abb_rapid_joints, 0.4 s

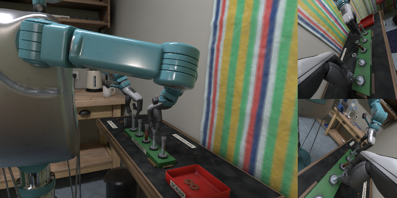R joints 87 35 -102 96 108 -46 -45, 432 -65 116, 1 -1 -100, -8 100 -1, 3, tips 14 32 124, 16 58 126, 7 43 68. L joints 86 56 -104 119 57 -41 30, 431 159 115, 0 0 -100, -70 72 0, 3, tips 16 -33 124, 16 -60 125, 6 -44 70. Torso joints 379. Base. Camera 37 -815 422, 43 88 -21, 90 -43 4
T_ROB_R: MoveAbsJ [86.8,34.9,-101.6,96.0,107.5,-46.0,-45.3], vmax, fine, tool0;
T_ROB_R: g_MoveTo 3.5;
T_ROB_R: Set_thumb [14.4,32.5,124.2];
T_ROB_R: Set_index [16.2,58.4,125.9];
T_ROB_R: Set_middle [6.7,43.4,67.9];
T_ROB_L: MoveAbsJ [85.6,56.0,-103.9,119.1,56.6,-40.6,30.3], vmax, fine, tool0;
T_ROB_L: g_MoveTo 3.4;
T_ROB_L: Set_thumb [15.9,-33.5,123.8];
T_ROB_L: Set_index [15.5,-59.8,125.4];
T_ROB_L: Set_middle [6.4,-44.0,69.7];
Set_torso [379.3];
Set_base [0.0,0.0,0.0];

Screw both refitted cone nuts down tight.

T_ROB_R: MoveAbsJ [95.3,37.3,-114.1,109.5,73.3,-31.7,13.8], vmax, fine, tool0;
T_ROB_R: g_MoveTo 0.0;
T_ROB_R: Set_thumb [17.0,43.4,121.2];
T_ROB_R: Set_index [16.9,48.0,121.9];
T_ROB_R: Set_middle [6.8,44.0,64.1];
T_ROB_L: MoveAbsJ [89.0,53.2,-106.1,107.2,98.8,-37.4,-29.7], vmax, fine, tool0;
T_ROB_L: g_MoveTo 0.0;
T_ROB_L: Set_thumb [16.3,-42.1,121.6];
T_ROB_L: Set_index [16.7,-49.8,122.4];
T_ROB_L: Set_middle [6.4,-44.0,65.4];
Set_base [0.0,0.1,0.0];
